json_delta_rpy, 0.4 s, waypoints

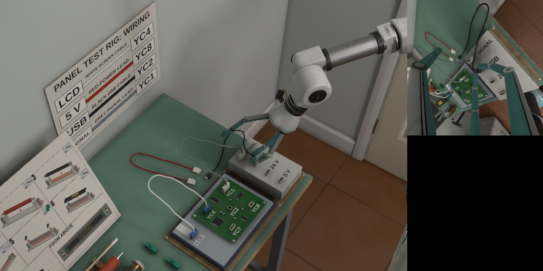R 492 -246 89, 39 28 -88, -92 0 -40, 70, tips 0 -96 200, 12 7 200, -12 7 200. Base. Camera 142 731 1437, 29 -56 -78, -89 -46 0

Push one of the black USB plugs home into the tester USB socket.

{"arm": {"position": {"x": -0.2, "y": 0.1, "z": -0.2}, "grip": 0.37, "thumb": {"thumb_x": 0.0, "thumb_y": 0.8, "thumb_z": -0.2}, "index": {"index_x": -3.0, "index_y": 0.0, "index_z": 0.0}, "middle": {"middle_x": 4.1, "middle_y": -2.1, "middle_z": -1.1}}, "base": {"forward": 0.0, "left": 0.1, "turn_left": 0.0}}
